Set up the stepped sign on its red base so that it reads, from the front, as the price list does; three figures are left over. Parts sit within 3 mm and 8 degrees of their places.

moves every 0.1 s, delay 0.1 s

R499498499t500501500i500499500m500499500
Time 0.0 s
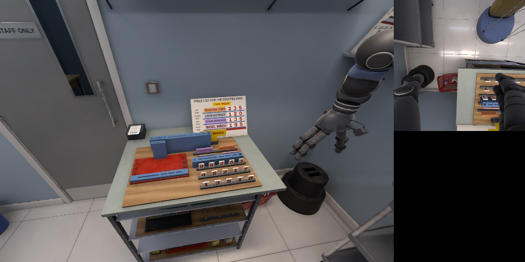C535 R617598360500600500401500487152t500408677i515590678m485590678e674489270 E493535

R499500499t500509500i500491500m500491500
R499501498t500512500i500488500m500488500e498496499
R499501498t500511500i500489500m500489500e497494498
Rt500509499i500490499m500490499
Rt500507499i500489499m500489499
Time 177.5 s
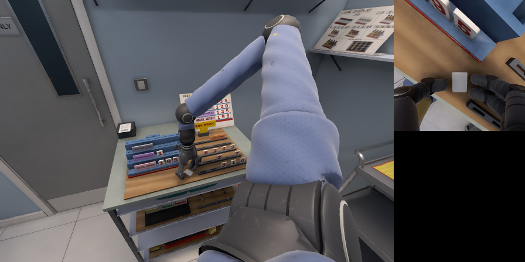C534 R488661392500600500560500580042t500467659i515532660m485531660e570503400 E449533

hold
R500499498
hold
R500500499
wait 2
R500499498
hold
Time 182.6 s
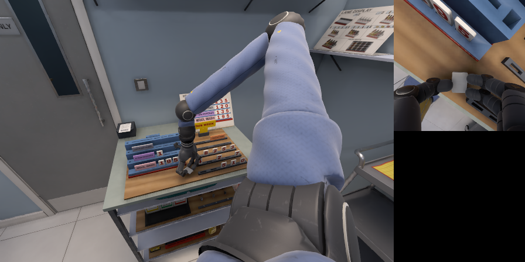C534 R488656392500600500560500580025t500476658i515523660m485523660e572501398 E449533

hold
R500498499
hold
hold
R500493498
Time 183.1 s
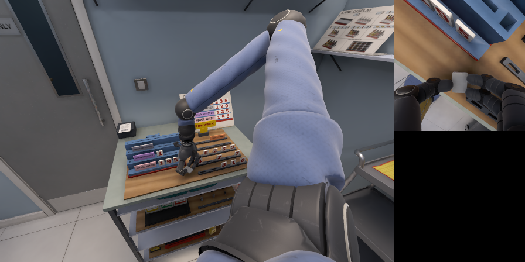C534 R488655392500600500560500580025t500476658i515523660m485523660e572500398 E449533

R500487499
R499479502500504500500
R497474505500510500500
R496474510500516499500
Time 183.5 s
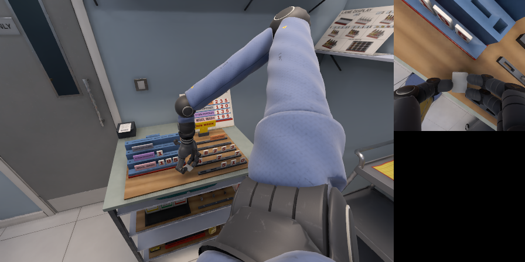C534 R488650393500600500562500578025t500476658i515523660m485523660e574498396 E449533

R494478514500521499500
R493483517500524499500
R494486517500525500500
R493487516500525500500
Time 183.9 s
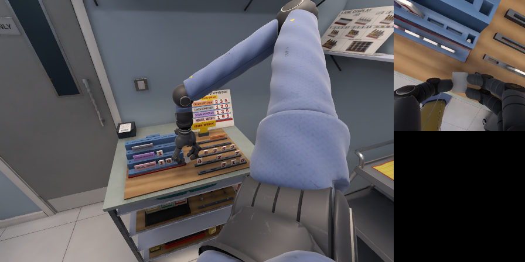C534 R485641399500600500582500557025t500476658i515523660m485523660e575494393 E449533

R493488516500525500500
R494488516500524499500
R494488516500524499500
R493487516500525500500
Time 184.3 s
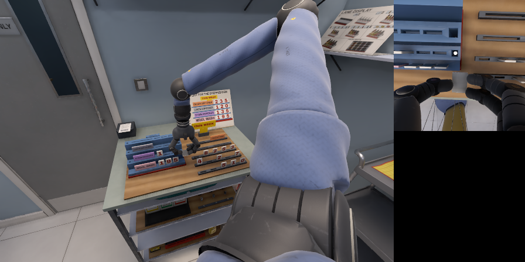C534 R483636406500600499597500523025t500476658i515523660m485523660e575493393 E449533

R493488516500525500500
R494488516500525500500
R494488517500525500500
R494487516500524500500
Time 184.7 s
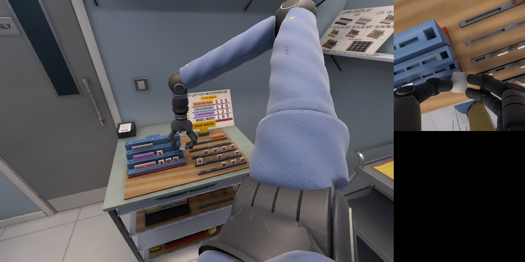C534 R480632414500600499599500485025t500476658i515523660m485523660e574493393 E449533

R494487516501524500500
R494487516501525500500
R493488516500525500500i500498500m500497499
R493488517500525500500
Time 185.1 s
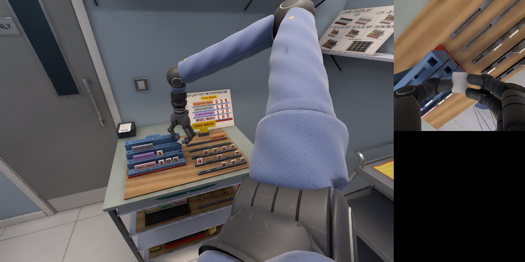C534 R477627421499600499586500449025t500476658i515523660m485523660e573493393 E449533

R494488516500524500500e497507505
R494488516501524500500e498506504
R494488516501525500500
R493489515501524500500
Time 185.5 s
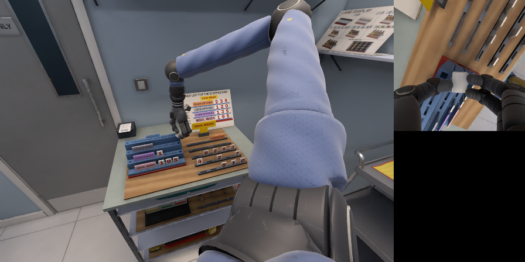C534 R474622429498600499562500421025t500476658i515523660m485523660e571494395 E449533

R494493515500523500500
R496500512500519500500
R497505508501514501500
R498508504501508501500
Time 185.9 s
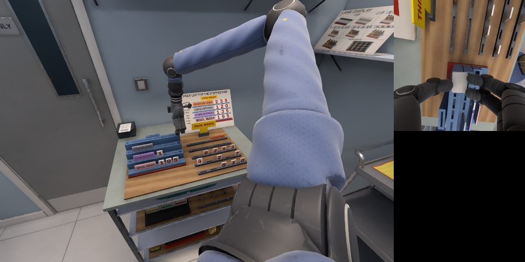C534 R472620436498600499532500405025t500476658i515523660m485523660e568494396 E449533

R500509500500503500500
R500506499
hold
R500499498
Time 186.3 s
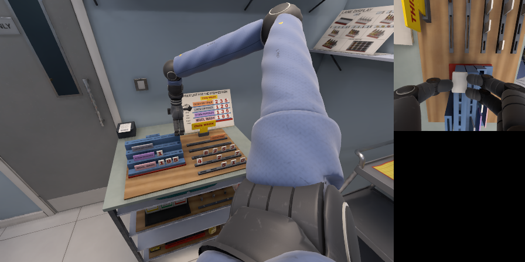C534 R471624437498600500525500403025t500476658i515523660m485523660e567496397 E449533

hold
hold
hold
R500500498
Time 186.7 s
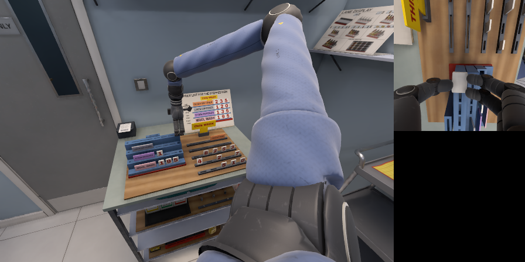C534 R471624437498600500525501403025t500476658i515523660m485523660e567497397 E449533

R501501498499499499500
R501501497498497498500
R500501497498497498500
R500502497499498499500
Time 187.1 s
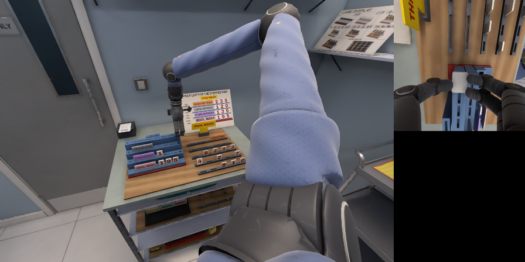C534 R471625437499600498528498404025t500476658i515523660m485523660e565496397 E449533

R500501498
R501501499
hold
R500500498
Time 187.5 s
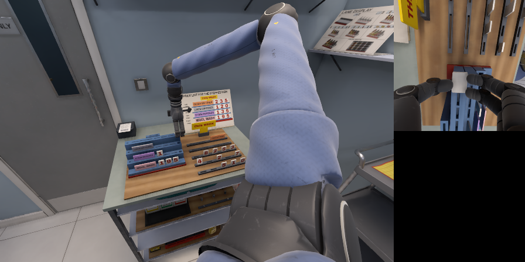C534 R472627437500600497529497404025t500476658i515523660m485523660e564496398 E449533

R500500498
R500500498
R500498499
hold
hold
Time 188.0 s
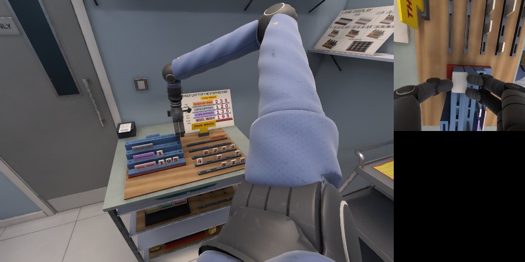C534 R471627437500600497529497404025t500476658i515523660m485523660e564496398 E449533

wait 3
Rt500502499i500499500m500498499
Rt500499500i500499500m500499500
Rt500498500i500502500m500502500
Rt500497500i500503500m500503500
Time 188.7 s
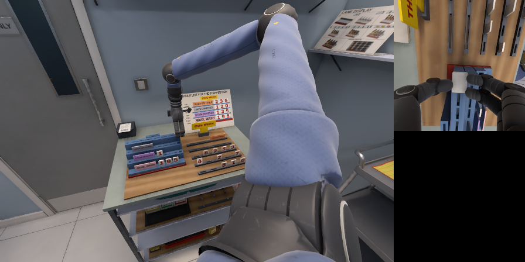C534 R471627437500600497529497404025t500476659i515523660m485523660e564496398 E449533

Rt500494500i500506500m500507500
Rt500493500i500507500m500507500
Rt500494500
hold
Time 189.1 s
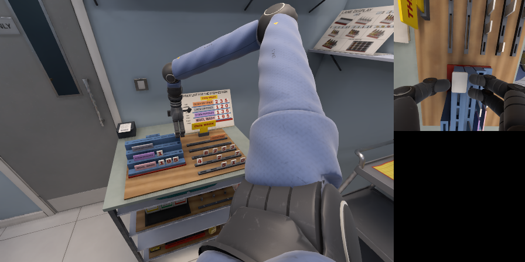C534 R471627437500600497529497404037t500469658i515529660m485529660e564496398 E449533

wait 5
R500498498
R500497498
hold
R500496498
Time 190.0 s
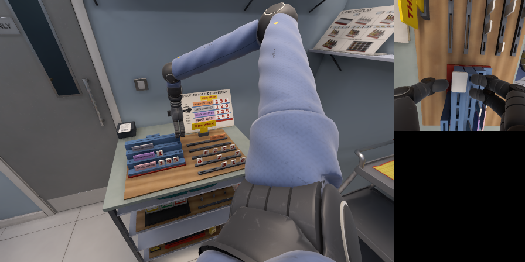C534 R471626437500600497529497404042t500467659i515531660m485531660e564496398 E449533

R500495499
R500490499
R500483499
R500477499
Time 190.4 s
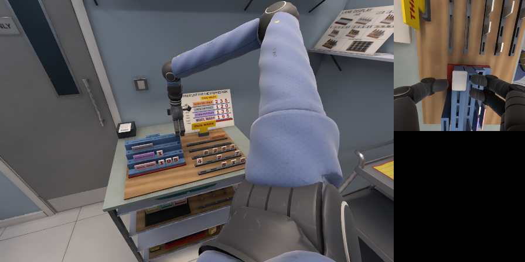C534 R471624437500600497529497404042t500467659i515531660m485531660e564495397 E449533

R501475499
R500480499500500499500
R500490499
hold
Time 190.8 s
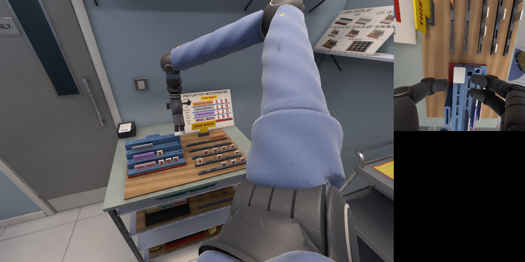C534 R471615437500600498529498404042t500467659i515531660m485531660e565491395 E449533

hold
hold
Rt500498503i500503503m500503503
Rt500490510i500515512m500515512
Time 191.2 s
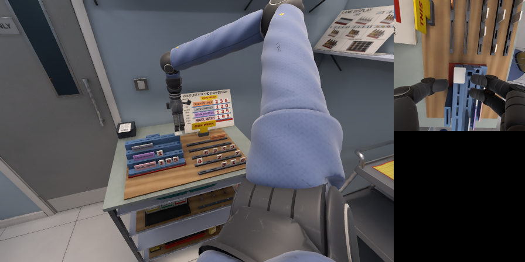C534 R472616437501600497529497404042t500467659i515531660m485531660e565491395 E449533

Rt500465520i500536519m500536519
Rt500452516i500545515m500545515
Rt500458508i500539507m500539507
hold
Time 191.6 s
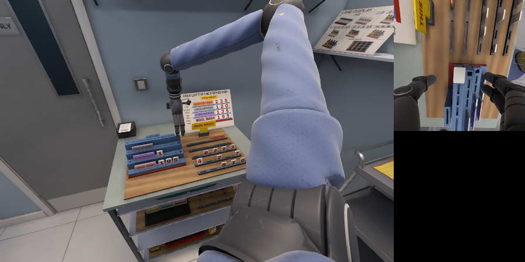C534 R472616437501600497529497404121t500428679i515571680m485571679e565491395 E449533

Rt500487498i500513499m500513499
Rt500493498i500507499
Ri500504499m500504499
hold
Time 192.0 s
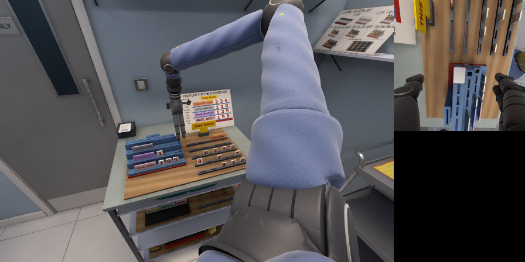C534 R472616437501600497529497404152t500409677i515590679m485590678e565491395 E449533

R500497498
R500496498500499500500
R500495498501498501500
R501495499503496501500
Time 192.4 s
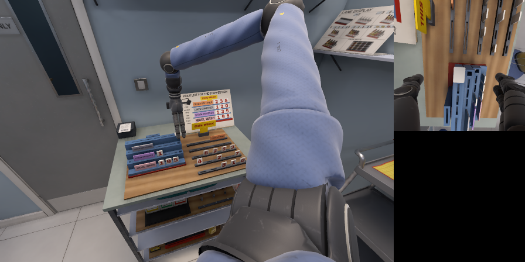C534 R471615437500600497530497405152t500408676i515590678m485590678e565490395 E449533

R502495498504494501500
R502496498505492502500
R503497498506490503500
R503497499506490503500t500501500i500499500m500499500
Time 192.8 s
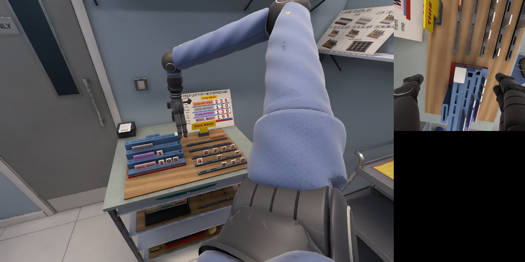C534 R472614437498600504539504408152t500408676i515590678m485590678e568490393 E449533

R503497498506490503500t500510500i500491500m500491500
R503497498507490503500t500513500i500488500m500488500
R504498498506489503500t500512500i500490500m500489500
R503498498506489504500t500509500i500490499m500489500e525517499
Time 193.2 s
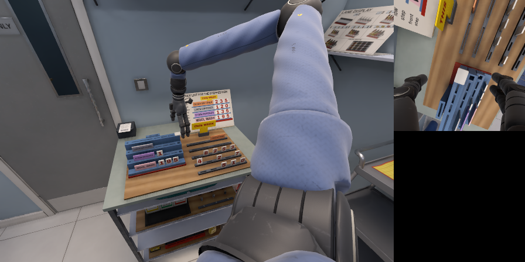C534 R473613438492599512553515416139t500419677i515580679m485580678e576492392 E449533

R503498498506490505500t500507500i500490499m500489500
R504498498506490505500t500506500i500490500m500489500
R504498499505489504500t500505500i500489500m500489500
R503498499505489504500t500506500i500488500m500489500
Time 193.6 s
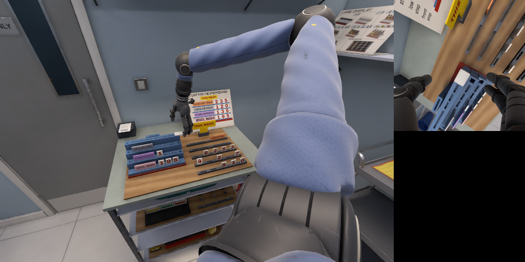C534 R475613438483597519564525428118t500428677i515569678m485567678e587498390 E449533

R503498499505490505500t500507500i500489500m500489500
R503498499505490506500t500508500i500489500m500489500
R504499498505490506500t500508500i500488500m500489500
R504499498505490505500t500509500i500488500m500488500
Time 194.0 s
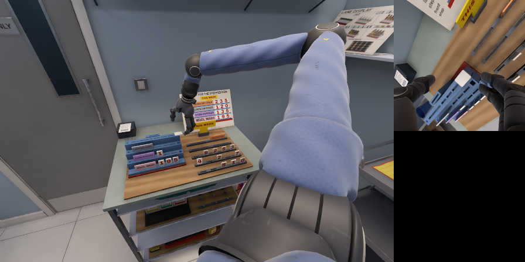C534 R476613438473594522572535441097t500436677i515555678m485555678e599508388 E449533

R503499499504490505500t500509500i500488500m500488500
R502499499503491505500t500509500i500488500m500488500e521526494
R502499499503492505500t500509500i500488500m500488500e518509490
R502498499504491505500t500511500i500488500m500488500e517494486
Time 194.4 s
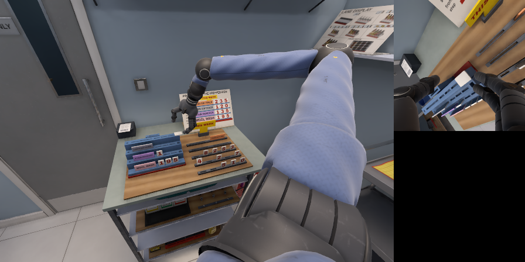C534 R477613438463590522577544454072t500446677i515541678m485541678e610522386 E449533

R503498499504490506500t500511500i500488500m500487500e515488484
R505498499503490507500t500512500i500487500m500487500
R505498500503490507500t500512500i500494500m500494500
R505498501503489507500t500513500i500494500m500495500
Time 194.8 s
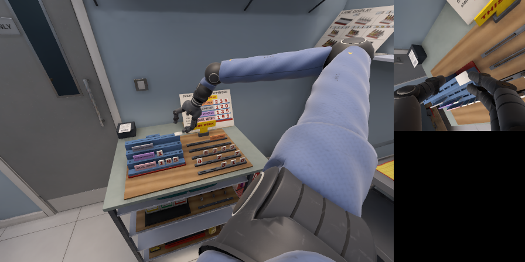C534 R478613439452585521579552468044t500460677i515527678m485526678e617518380 E449533

R504499500502489507500t500513500
R504499500502490507500t500503499i500497499m500496499
R504499500502490507500t500510496i500491497m500491497
R504498500501489508500t500503499i500498499m500498499
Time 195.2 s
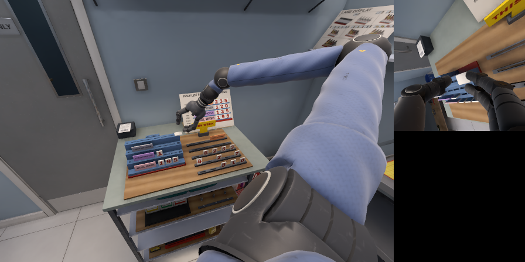C534 R479613439441579515577561482029t500471677i515522678m485522678e622516374 E449533

R504499500501489508500t500511497i500493498m500494498
R504500500501490507500t500516496i500490497m500490497
R503500500501490507500t500498502i500504502m500504502
R503499500500489508500t500494503m500507502
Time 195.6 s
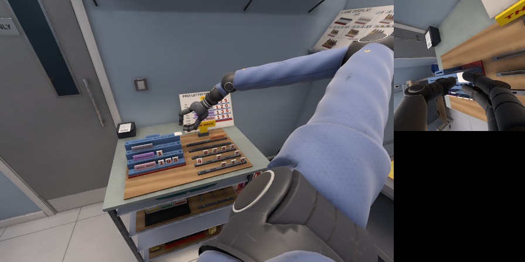C534 R480613440431573506572569495006t500485673i515513675m485514675e625516371 E449533

R504500500500489508500i500509503
R504500501500489507500
R503501500500489507500
R503501500499490507500
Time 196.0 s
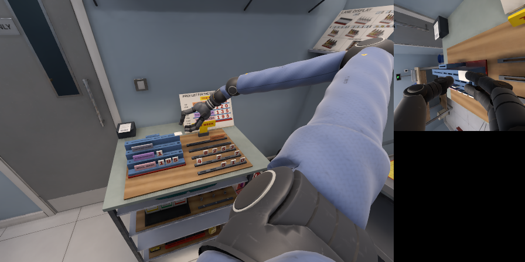C534 R482614440424565494564576507024t500476676i515522678m485522678e626518372 E449533

R503501500499490507500
R503501500499490507500
R503503501498491506500
R502504500498493505500
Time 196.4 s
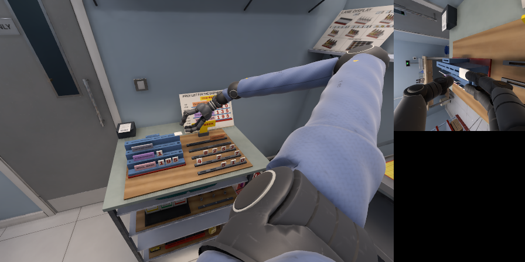C534 R483615440420557481555582514024t500476676i515522678m485523678e625523374 E449533

R501504499499495503500
R500503498
R500503498
hold
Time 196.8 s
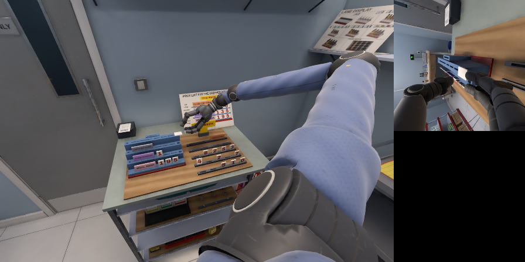C534 R483617440419553475551585516024t500476676i515522678m485523678e624527376 E449533

R500500499
R500500499
hold
hold
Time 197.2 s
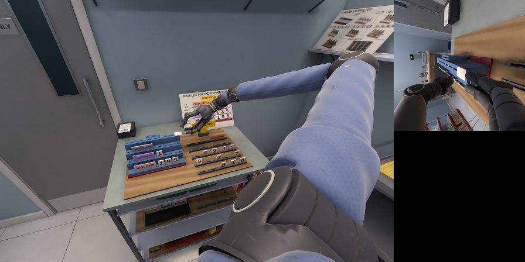C534 R483618440419553475551585516024t500476676i515522678m485523678e623527377 E449533

hold
R500502499
R500506499500500501500
R500512499500501501500
R500515499
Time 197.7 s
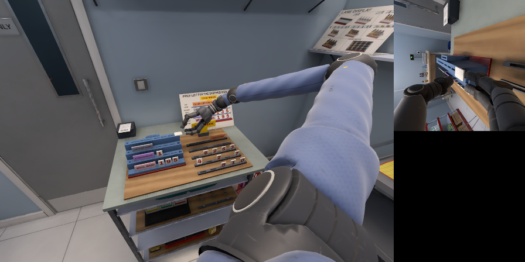C534 R483620441419553475550585516024t500476676i515522678m485523678e623528377 E449533

R497514498500501500500
R493509497
R488503495
R485499494
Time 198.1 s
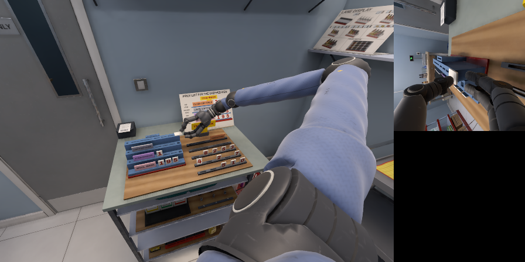C534 R481626440418552476550585515024t500476676i515522678m485523678e622531379 E449533

R485497494
R488496495
R493494496
R498492498
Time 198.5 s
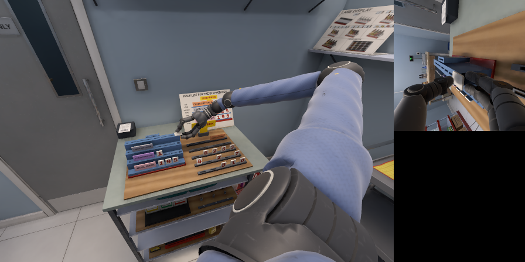C534 R476626439418552476550585515024t500476676i515522678m485523678e621534381 E449533

R501490499
R501490498
R501491498
R501493499
